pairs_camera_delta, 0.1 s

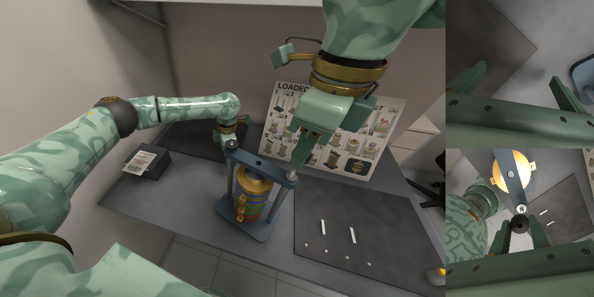R 137 8 283, 1 70 71, 64 -55 54, 31. L 10 17 646, -2 69 72, 18 71 -68, 110. Base. Camera 537, 0 -70 -72

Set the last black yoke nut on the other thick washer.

R: position x=+2 y=+13 z=+17 rotation rx=-0.1 ry=+0.0 rz=+0.0 grip=-10 | L: position x=+0 y=+0 z=+0 | base forward=+0 left=+0 turn_left=+0.0
